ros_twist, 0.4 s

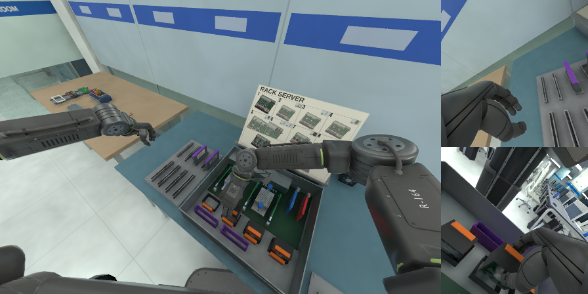R 348 -18 97, 0 0 -100, -86 52 0, 32, tips 12 18 104, 20 61 105, 7 62 105, -8 27 56, -17 33 46. L 545 331 215, 0 0 -100, -100 0 0, 18, tips 13 -24 104, 20 -54 105, 6 -55 105, -8 -34 56, -18 -33 50. Base. Camera 135 9 635, 69 5 -72, 8 -100 0

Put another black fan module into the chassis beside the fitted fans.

right_twist: {linear: {x: 0.000, y: 0.000, z: -0.006}, angular: {x: 0.00, y: 0.00, z: 0.00}}
right_gripper: {position: 0.017}
right_thumb: {thumb_x: 0.000, thumb_y: 0.000, thumb_z: 0.000}
right_index: {index_x: 0.000, index_y: 0.000, index_z: 0.000}
right_middle: {middle_x: 0.000, middle_y: 0.000, middle_z: 0.000}
right_ring: {ring_x: 0.000, ring_y: 0.000, ring_z: 0.000}
right_little: {little_x: 0.000, little_y: 0.000, little_z: 0.000}
left_twist: {linear: {x: 0.000, y: 0.000, z: 0.000}, angular: {x: 0.00, y: 0.00, z: 0.00}}
left_gripper: {position: 0.018}
left_thumb: {thumb_x: 0.000, thumb_y: 0.000, thumb_z: 0.000}
left_index: {index_x: 0.000, index_y: 0.000, index_z: 0.000}
left_middle: {middle_x: 0.000, middle_y: 0.000, middle_z: 0.000}
left_ring: {ring_x: 0.000, ring_y: 0.000, ring_z: 0.000}
left_little: {little_x: 0.000, little_y: 0.000, little_z: 0.000}
cmd_vel: {linear: {x: 0.000, y: 0.000}, angular: {z: 0.000}}
